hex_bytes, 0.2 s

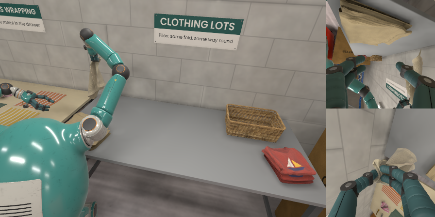R -433 396 1269, -8 75 65, 9 66 -75, 2, tips 0 -13 146, 12 6 144, -12 6 145. L -688 630 1031, 87 47 11, -12 0 99, 65, tips 0 42 146, 12 -41 147, -12 -41 146. Base. Camera 828, 2 52 85, 100 -4 0

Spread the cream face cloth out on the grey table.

800800800800800800FFF80080080080080080080080080080080080080080080079E8008008008008008008008008007F97F17FC
